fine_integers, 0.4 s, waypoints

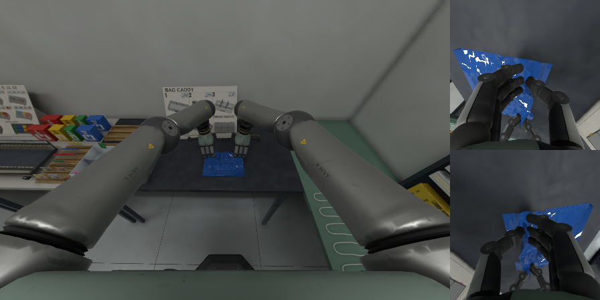R 664 -74 787, -16 13 -98, -99 1 16, 0, tips 0 -9 144, 23 11 147, 0 8 146, -23 10 147. L 663 81 786, -16 -14 -98, 99 -1 -16, 0, tips 0 9 144, 23 -11 147, 0 -8 146, -23 -10 147. Base. Head 0 49. Camera 135 0 1429, 66 0 -76, 0 -100 0
66360,-7420,78697,21795,-22138,-3171,0,0,-938,14444,2303,1110,14683,0,787,14619,-2303,985,14651,66347,8128,78598,-21924,-21995,3331,0,0,934,14450,2303,-1136,14675,0,-773,14596,-2303,-967,14674,0,0,0,3,8516

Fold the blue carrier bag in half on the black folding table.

66359,-7422,78703,21797,-22141,-3171,0,0,-829,14434,2303,1188,14678,0,597,14492,-2303,938,14724,66353,8130,78600,-21924,-21996,3331,0,0,807,14408,2303,-1109,14665,0,-556,14500,-2303,-980,14667,-2,-3,0,6,8517
